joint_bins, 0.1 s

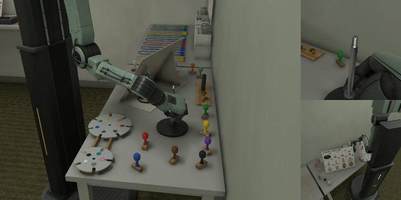R joints 14 1 89 46 -82 -39, 486 85 78, -27 42 -87, 85 53 0, 14, tips 19 40 148, 31 72 150, 8 73 150, -13 50 72. Torso joints 798. Base. Camera 956 -896 728, -45 76 -47, 86 51 0

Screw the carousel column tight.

125 117 139 120 148 152 0 128 128 128 128 128 128 128 128 128 128 129 126 128 128 128 128
